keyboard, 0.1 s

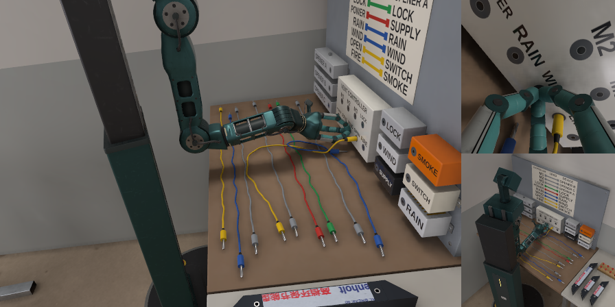R 317 540 955, 96 28 1, 15 -47 -87, 0, tips 0 -7 153, 7 4 153, -7 4 154. Base. Camera 605, -6 52 85, 99 11 0

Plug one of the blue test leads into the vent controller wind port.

> a2
